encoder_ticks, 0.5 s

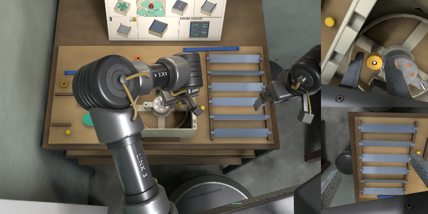R joints 151 16 -121 132 -43 36 -155, 355 -127 256, 0 0 -100, 0 100 0, 110. L joints 118 9 -128 111 -50 15 -167, 477 110 74, 0 0 -100, -9 100 0, 34. Torso joints 726. Base. Camera 168 260 1045, 30 -9 -95, -25 -97 1
3762,2235,670,3550,1562,2462,283,110,3395,2153,588,3311,1479,2223,148,34,726,0,0,2048

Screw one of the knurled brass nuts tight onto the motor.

3762,2235,670,3551,1562,2462,283,110,3370,2172,629,3307,1431,2214,584,31,726,0,0,2048
